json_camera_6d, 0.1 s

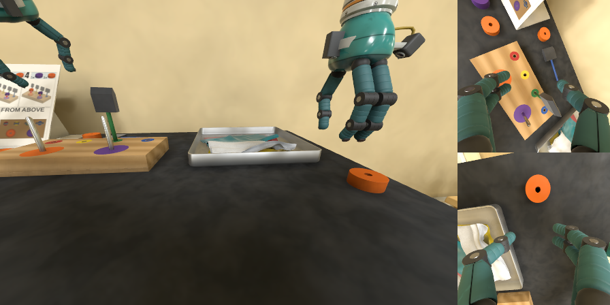R 188 -47 264, -1 94 35, 0 35 -94, 61, tips 0 -39 146, 12 39 147, -12 39 147. L -403 -179 332, -22 63 75, 44 -62 65, 76, tips 0 48 146, 12 -46 147, -12 -46 147. Base. Head 0 20. Camera 158, 0 -94 -34
{"right": {"position": [0.188, -0.047, 0.264], "rotation": [1.000, 0.009, 0.000, -0.003, 0.352, -0.936], "gripper": 0.061, "thumb": [0.000, -0.039, 0.146], "index": [0.012, 0.039, 0.147], "middle": [-0.012, 0.039, 0.147]}, "left": {"position": [-0.403, -0.179, 0.332], "rotation": [-0.873, -0.468, 0.140, 0.438, -0.622, 0.649], "gripper": 0.076, "thumb": [0.000, 0.048, 0.146], "index": [0.012, -0.046, 0.147], "middle": [-0.012, -0.046, 0.147]}, "base": [0.000, 0.000, 0.000], "head": [0.000, 0.350]}

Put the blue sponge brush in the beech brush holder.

{"right": {"position": [0.188, -0.047, 0.265], "rotation": [1.000, 0.008, 0.000, -0.003, 0.352, -0.936], "gripper": 0.061, "thumb": [0.000, -0.039, 0.146], "index": [0.012, 0.039, 0.147], "middle": [-0.012, 0.039, 0.147]}, "left": {"position": [-0.404, -0.178, 0.332], "rotation": [-0.873, -0.467, 0.141, 0.438, -0.623, 0.649], "gripper": 0.077, "thumb": [0.000, 0.048, 0.146], "index": [0.012, -0.046, 0.147], "middle": [-0.012, -0.046, 0.147]}, "base": [-0.003, 0.033, -0.026], "head": [0.001, 0.350]}
